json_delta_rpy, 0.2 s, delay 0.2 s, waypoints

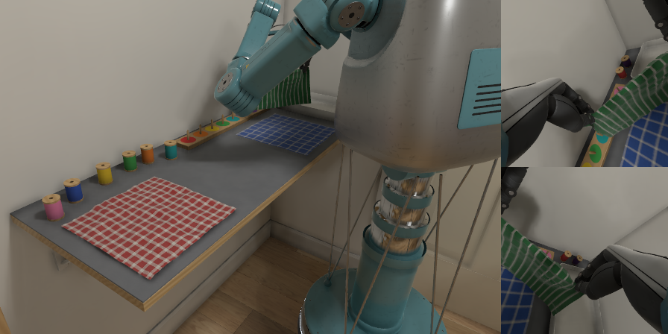R 509 63 174, 4 0 -100, 100 9 4, 0, tips 14 37 124, 21 45 124, 5 46 125. L 492 261 174, 3 0 -100, -100 -8 -3, 0, tips 16 -38 124, 22 -49 125, 4 -44 124. Base. Camera -620 702 461, 82 -33 -47, -36 -93 3

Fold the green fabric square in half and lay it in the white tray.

{"right": {"position": {"x": -14.5, "y": -32.3, "z": 6.7}, "rotation": {"roll": -0.2, "pitch": -2.7, "yaw": -7.6}, "thumb": {"thumb_x": 5.5, "thumb_y": 33.7, "thumb_z": -17.5}, "index": {"index_x": -3.2, "index_y": -20.8, "index_z": -12.0}, "middle": {"middle_x": 0.0, "middle_y": -11.3, "middle_z": -6.6}}, "left": {"position": {"x": 15.8, "y": -30.7, "z": 7.5}, "rotation": {"roll": 0.2, "pitch": -2.3, "yaw": -8.5}, "thumb": {"thumb_x": 4.5, "thumb_y": -34.2, "thumb_z": -18.0}, "index": {"index_x": -4.3, "index_y": 24.2, "index_z": -13.7}, "middle": {"middle_x": 1.6, "middle_y": 9.5, "middle_z": -6.1}}, "base": {"forward": -0.2, "left": 0.0, "turn_left": 0.0}}
